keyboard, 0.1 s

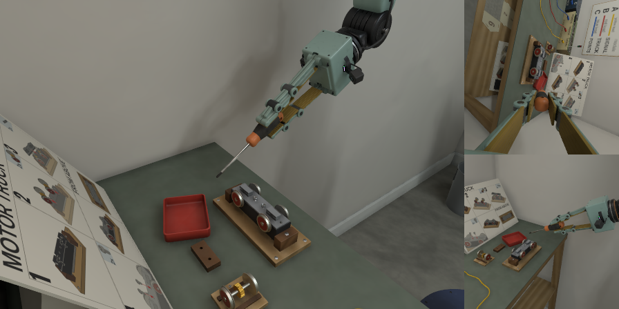R 87 322 639, -69 50 -52, -36 -87 -35, 31. Camera 477, 0 54 84, 100 0 0

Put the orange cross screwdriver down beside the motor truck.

> a2 f8 w7 k9 e4 l3 x9
